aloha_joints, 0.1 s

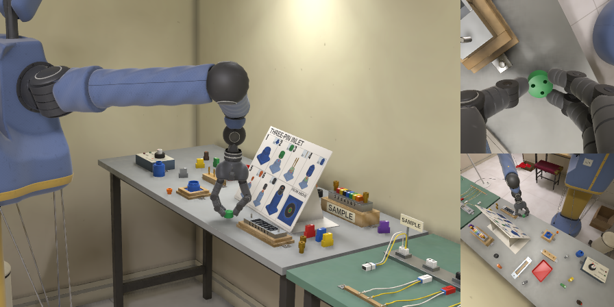R joints 111 66 -127 119 -70 1 6, 595 -451 41, -3 3 -100, -69 72 5, 22, tips 0 -21 175, 15 22 177, -15 23 178. Torso joints 650. Camera -1012 -2245 859, 65 72 -25, 75 -66 1
[1.942, 1.159, -2.222, 2.073, -1.228, 0.021, 0.103, 0.14, 0.000, -0.021, 0.175, 0.015, 0.022, 0.177, -0.015, 0.023, 0.178, 0.650]

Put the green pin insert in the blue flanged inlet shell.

[1.969, 1.113, -2.192, 2.097, -1.247, 0.059, 0.230, 0.05, 0.000, 0.008, 0.161, 0.015, -0.001, 0.169, -0.015, -0.002, 0.168, 0.653]
